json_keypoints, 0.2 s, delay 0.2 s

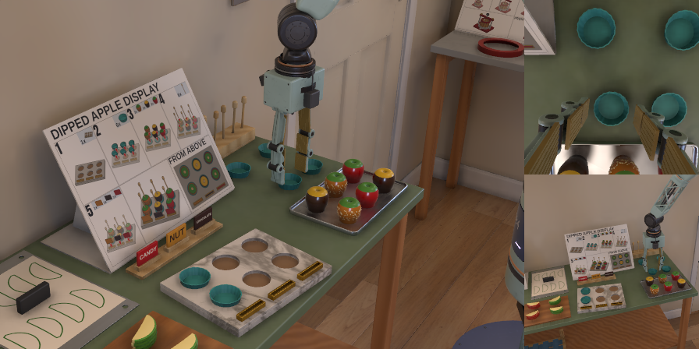R 702 38 48, 0 0 -100, -61 -79 0, 74. Base. Camera 687 1727 918, 4 -88 -47, -100 -6 3
{"arm": {"points": [702.5, 37.6, 168.0, 730.5, 75.0, 47.9, 673.6, 0.4, 48.1]}, "base": [0.0, 0.0, 0.000]}

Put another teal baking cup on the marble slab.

{"arm": {"points": [703.0, 37.8, 155.2, 725.6, 68.0, 35.2, 679.6, 7.7, 35.3]}, "base": [-0.1, 0.0, 0.000]}
